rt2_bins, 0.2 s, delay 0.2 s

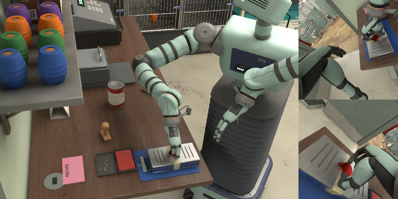R 587 -114 42, 1 -1 -100, 78 63 0, 17, tips 14 18 91, 14 58 92, 5 38 53. L 498 36 165, 0 0 -100, -97 25 0, 81, tips 13 20 98, 17 -99 98, 4 -100 99. Camera 1409 243 961, -69 -40 -60, -52 85 4

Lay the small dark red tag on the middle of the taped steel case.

0 128 128 128 128 128 128 247 128 128 128 128 128 128 128 128 128 128 128 128 128 128 128 0 128 128 128 128 128 128 128 128 128
